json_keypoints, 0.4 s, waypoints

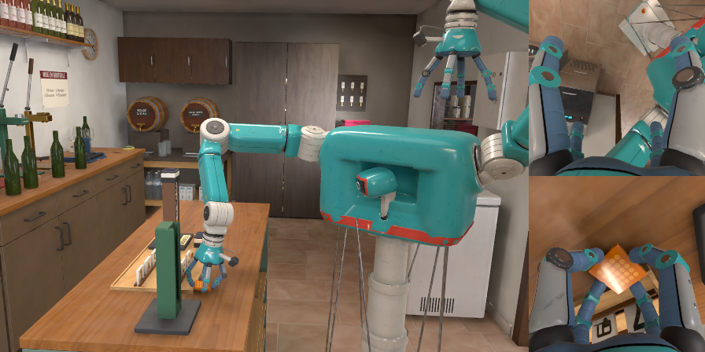R 426 -397 16, 13 -15 -98, 68 -70 20, 44, tips 0 -27 122, 26 0 123, 0 31 123, -27 0 123. L 297 193 570, 0 0 -100, 0 -100 0, 126, tips 0 73 123, 73 0 123, 0 -73 123, -73 0 123. Base. Camera 1268 394 574, -80 -56 -20, -57 82 2
{"right": {"points": [410.8, -379.0, 134.1, 404.2, -374.1, 10.1, 448.2, -419.5, 22.7], "thumb": [0.0, -27.2, 122.0], "index": [26.3, 0.0, 123.1], "middle": [0.0, 30.7, 122.5], "ring": [-26.8, 0.0, 122.7]}, "left": {"points": [297.7, 193.3, 690.4, 297.4, 120.1, 570.4, 297.5, 266.2, 570.3], "thumb": [0.0, 72.7, 123.1], "index": [72.8, 0.0, 123.1], "middle": [0.0, -72.8, 123.1], "ring": [-72.8, 0.0, 123.1]}, "base": [0.0, 0.0, 0.000]}

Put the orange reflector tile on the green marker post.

{"right": {"points": [410.1, -379.5, 143.2, 408.5, -380.1, 20.7, 442.4, -415.0, 30.5], "thumb": [0.0, -23.7, 121.2], "index": [17.3, 0.0, 120.0], "middle": [0.0, 22.4, 120.1], "ring": [-17.6, 0.0, 119.6]}, "left": {"points": [298.5, 192.7, 690.3, 298.2, 119.6, 570.3, 298.2, 265.7, 570.2]}, "base": [0.1, 0.0, 0.000]}
